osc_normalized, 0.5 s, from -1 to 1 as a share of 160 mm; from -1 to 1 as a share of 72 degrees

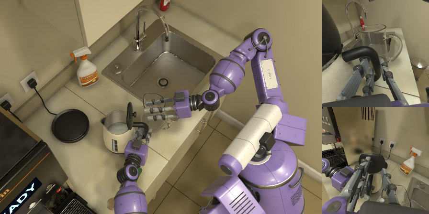R 559 69 1205, 76 59 -28, 58 -80 -11, 41. L 557 99 1036, 32 -89 -31, -93 -36 8, 24. Camera 210 599 2339, 25 -43 -87, -81 -59 7

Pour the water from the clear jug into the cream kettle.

[0.066, -0.396, -0.128, 0.018, 0.038, 0.226, -0.57, 0.230, 0.074, 0.354, 0.059, -0.102, 0.059, 1.00]
